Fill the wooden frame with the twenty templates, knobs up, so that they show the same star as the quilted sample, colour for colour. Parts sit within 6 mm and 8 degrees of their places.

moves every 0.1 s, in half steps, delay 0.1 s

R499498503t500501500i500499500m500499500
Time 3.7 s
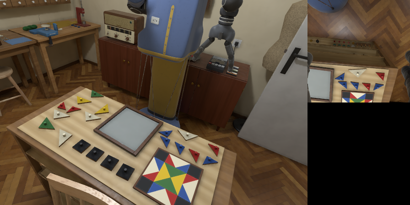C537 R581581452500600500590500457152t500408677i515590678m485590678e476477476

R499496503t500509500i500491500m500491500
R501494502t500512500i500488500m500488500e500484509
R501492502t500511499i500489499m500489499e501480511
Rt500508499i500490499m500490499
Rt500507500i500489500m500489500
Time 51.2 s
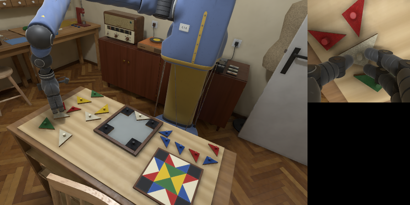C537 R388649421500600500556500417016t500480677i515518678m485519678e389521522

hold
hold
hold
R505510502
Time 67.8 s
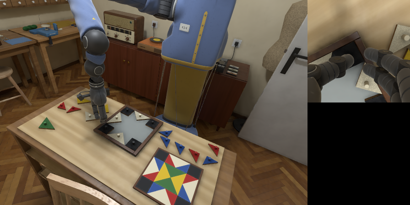C537 R447644405500600499452501588016t500480677i515518678m485518679e405509494

R427516558
R440518548
R460516534501498502500
R477510520
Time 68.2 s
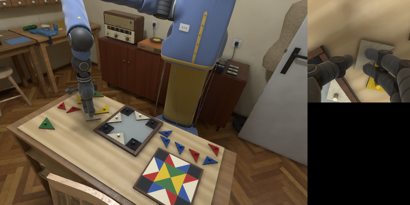C537 R431648417501600499452501587016t500480677i515518678m485518679e395515509

R492504509501500502500
hold
hold
hold
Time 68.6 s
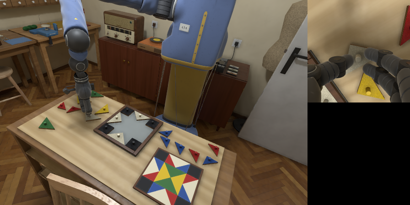C537 R427649420500600500451500587016t500480677i515518678m485518679e394516512

hold
hold
R504496500
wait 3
R503510501
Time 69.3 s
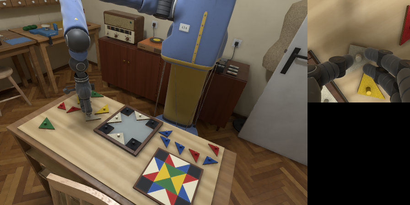C537 R427649419500600500451500587016t500480677i515518678m485518679e394516512

R504522500
R504526500
R503518501t500505500i500496500m500494500
R502512503t500506500i500495500
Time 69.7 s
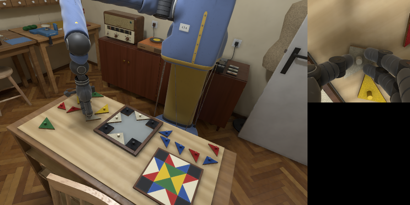C537 R428653419500600500451500587016t500480677i515518678m485518679e394518510

R504506502t500506500i500495500m500493499
R503502501t500506500i500495500m500493499
Rt500501499i500495500m500498499
Ri500495500
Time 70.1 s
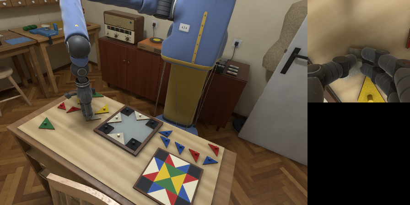C537 R428656419500600500451500587004t500486677i515513678m485513679e394519510

Rt500503499i500499500m500497499
Rt500505499i500500499m500496499
hold
R503496501
R503484501
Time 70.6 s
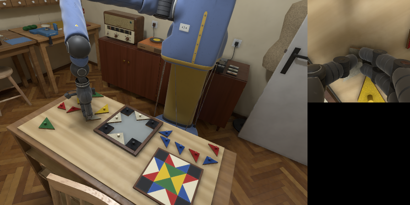C537 R428656419500600500451500587002t500487677i515510677m485513679e394519510

R503470501
R511458499500506500500
R525456495500514500500e506482494
R548458487500528500500e513484479
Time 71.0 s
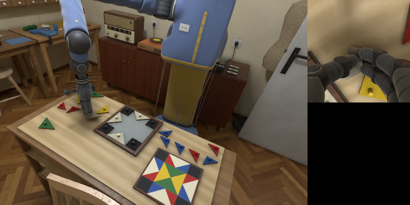C537 R429650419500600500454500589002t500487677i515510677m485514679e394517511

R572462480500542500500e519494464
R595474473500558500500e524506449
R611482469500568500500e532510436
R619490467502574499500e540514424
